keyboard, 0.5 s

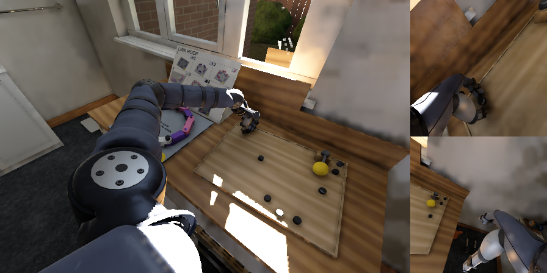R 427 223 90, 0 100 0, 83 0 56, 96, tips 15 -12 123, 21 106 124, 4 106 125, -13 107 122, -28 104 102. L 202 532 613, 0 100 0, -81 0 -59, 31, tips 15 -23 124, 24 -70 125, 6 -68 125, -9 -40 65, -21 -39 60. Head 56 43. Camera 1285, 0 69 73, 100 0 0

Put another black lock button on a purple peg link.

L> s1 x15 thumb 0 -5 0 index 0 6 0 middle 0 8 0
